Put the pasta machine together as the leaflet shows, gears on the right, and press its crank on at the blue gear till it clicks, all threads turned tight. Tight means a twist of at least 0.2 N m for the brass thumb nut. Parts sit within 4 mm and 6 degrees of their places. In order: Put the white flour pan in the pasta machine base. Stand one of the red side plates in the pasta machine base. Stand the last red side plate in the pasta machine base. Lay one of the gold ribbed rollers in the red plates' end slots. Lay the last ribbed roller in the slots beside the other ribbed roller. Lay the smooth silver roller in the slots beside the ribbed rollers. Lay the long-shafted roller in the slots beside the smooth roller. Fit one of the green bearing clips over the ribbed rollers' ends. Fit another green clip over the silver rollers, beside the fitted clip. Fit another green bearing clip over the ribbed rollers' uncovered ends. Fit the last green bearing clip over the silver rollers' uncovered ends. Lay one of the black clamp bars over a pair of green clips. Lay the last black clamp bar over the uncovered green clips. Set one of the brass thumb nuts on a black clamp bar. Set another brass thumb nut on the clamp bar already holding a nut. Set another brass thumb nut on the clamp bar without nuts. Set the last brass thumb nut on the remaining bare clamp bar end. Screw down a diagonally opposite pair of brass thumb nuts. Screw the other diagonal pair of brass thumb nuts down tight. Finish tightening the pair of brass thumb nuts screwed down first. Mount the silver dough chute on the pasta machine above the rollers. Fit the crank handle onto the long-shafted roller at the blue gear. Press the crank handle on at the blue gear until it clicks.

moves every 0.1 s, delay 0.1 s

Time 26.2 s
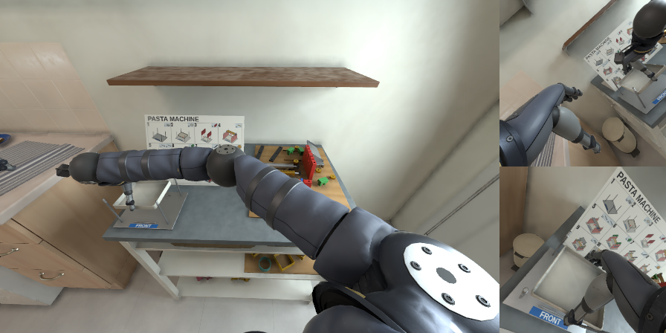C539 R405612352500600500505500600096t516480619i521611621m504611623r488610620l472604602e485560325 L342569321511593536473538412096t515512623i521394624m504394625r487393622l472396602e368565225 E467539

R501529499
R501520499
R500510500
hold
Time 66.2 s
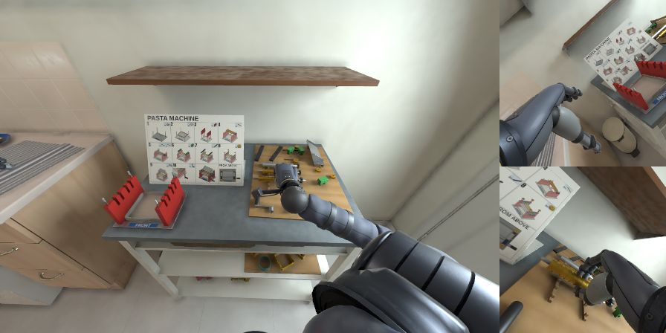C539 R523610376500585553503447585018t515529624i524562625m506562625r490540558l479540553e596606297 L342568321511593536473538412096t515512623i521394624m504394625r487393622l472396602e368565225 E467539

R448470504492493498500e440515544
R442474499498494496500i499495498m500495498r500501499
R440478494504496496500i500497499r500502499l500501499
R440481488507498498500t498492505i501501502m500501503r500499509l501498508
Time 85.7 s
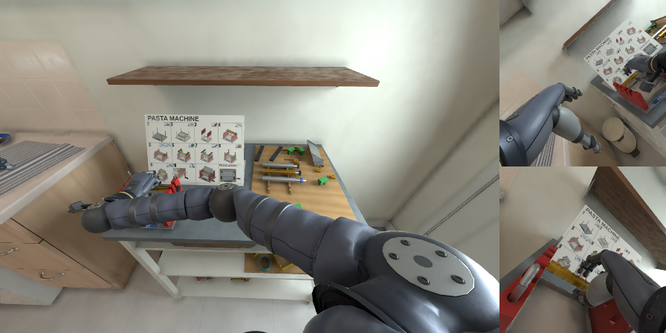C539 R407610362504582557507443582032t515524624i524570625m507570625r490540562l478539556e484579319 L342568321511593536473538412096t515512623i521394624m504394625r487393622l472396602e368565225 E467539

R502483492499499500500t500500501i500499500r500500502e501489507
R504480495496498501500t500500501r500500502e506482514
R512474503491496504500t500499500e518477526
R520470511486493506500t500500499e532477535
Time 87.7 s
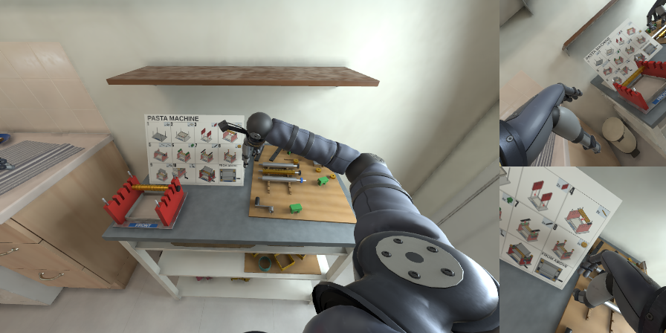C539 R496598385485599495504505600031t515524624i524569625m507570625r490540566l478539559e577571337 L342568321511593536473538412096t515512623i521394624m504394625r487393622l472396602e368565225 E467539

R552524521501502494500
R549525521502502493500
R541523519503501494500
R533519516503501495500
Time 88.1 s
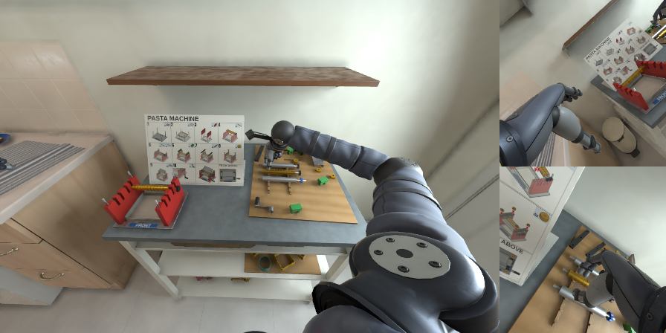C539 R519609394494600497507504600031t515524624i524569625m507570625r490540566l478539559e591568330 L342568321511593536473538412096t515512623i521394624m504394625r487393622l472396602e368565225 E467539

R524514511502501496500
R516509507501500497500
R508505504
hold
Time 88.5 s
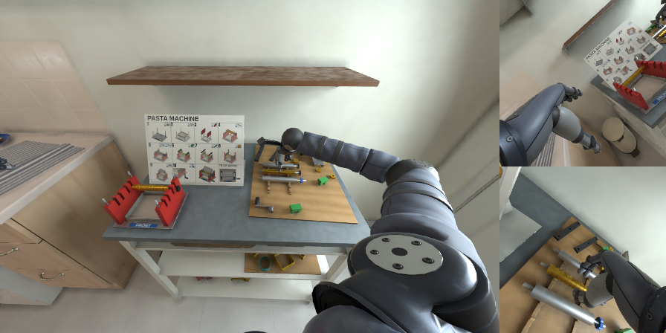C539 R531615399500600500508501600031t515524624i524569625m507570625r490540566l478539559e595567326 L342568321511593536473538412096t515512623i521394624m504394625r487393622l472396602e368565225 E467539

hold
hold
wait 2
R499507499
R499514499t500503500i500497500m500497500
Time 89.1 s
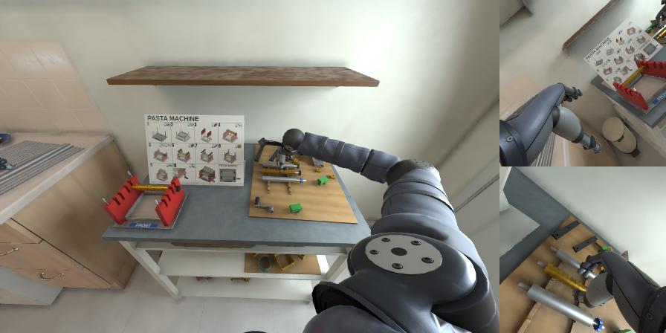C539 R532616400500600500508500600031t515524624i524569625m507570625r490540566l478539559e595567326 L342568321511593536473538412096t515512623i521394624m504394625r487393622l472396602e368565225 E467539

R500517500t500504500i500496500m500496500
R500515500t500504500i500496500m500496500
R500510500t500503500i500496500m500496500
Rt500503500i500496500m500496500
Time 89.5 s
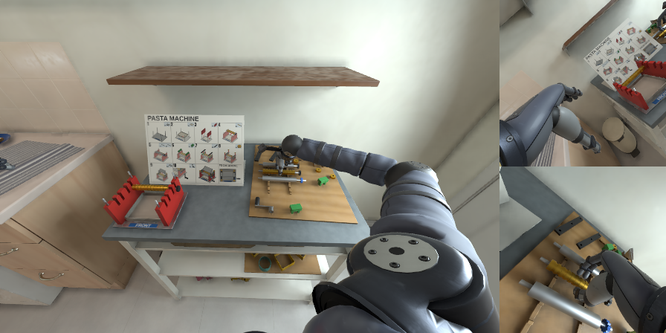C539 R531622400500600500508500600024t515527624i524566625m507567625r490540566l478539559e595569326 L342568321511593536473538412096t515512623i521394624m504394625r487393622l472396602e368565225 E467539

Rt500503500i500501500m500496500
Rt500502500i499499500m500499500
Rt501508498i499495499m499497499r500500498l501500499
Rt501514496i499492498m499494497r500500497l501500497
Rt501516495i499492497m499492496
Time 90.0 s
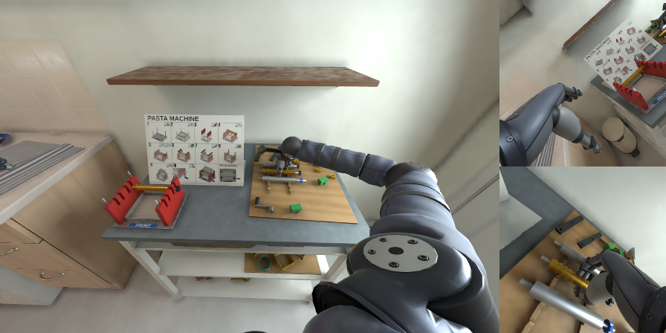C539 R531623400500600500508500600020t515530624i524564625m506564625r490540565l479539558e595569326 L342568321511593536473538412096t515512623i521394624m504394625r487393622l472396602e368565225 E467539

R500494499t501516495i499491497m500491496r500500497l501500497
R499487499m500492497r500500497
R498479498501499500500r500500497l500500498
R494474495502498499500r500500497l500500498
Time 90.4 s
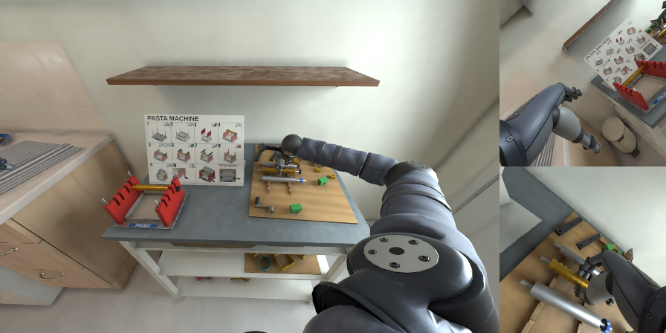C539 R531620399500600500508500600018t515530624i524563625m506563625r490540561l479539555e595569326 L342568321511593536473538412096t515512623i521394624m504394625r487393622l472396602e368565225 E467539

R485471488504496498500
R475470481507494497500t502516495r500501498l500501498e497495504
R464471475510492497500
R455473472513490498500
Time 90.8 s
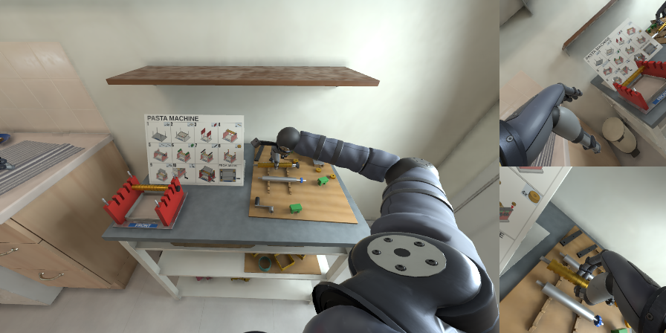C539 R521606392503599511499489599018t515530624i524563625m506563625r491541558l479540552e593566328 L342568321511593536473538412096t515512623i521394624m504394625r487393622l472396602e368565225 E467539

R449476472515489500500r499501498l500501499
R447480474517489502500
R445484476518490504500
R443487478517491505500r500502499l500501499e465519515
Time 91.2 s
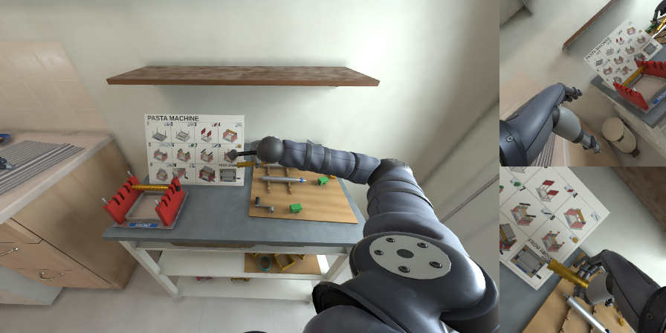C539 R501597383499595532485468594018t515530624i524563625m506563625r490542556l478541551e586571332 L342568321511593536473538412096t515512623i521394624m504394625r487393622l472396602e368565225 E467539

R442489480517492506500e459520514
R442490481516494507500e454523512
R442492480515496506500e448524510
R441492481515498505500e442520508
